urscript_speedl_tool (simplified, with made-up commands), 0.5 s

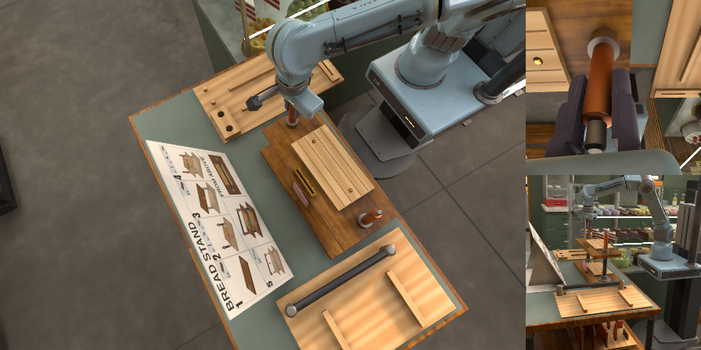R 35 611 376, 0 100 0, -66 0 75, 20. Base. Camera 853, -5 95 32, 100 5 0

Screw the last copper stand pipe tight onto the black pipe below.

speedl(in_tool([-0.016, -0.008, 0.001, -0.01, -0.01, 1.93]), a=5)
rq_move(254)
set_base([0.000, 0.000, 0.000])
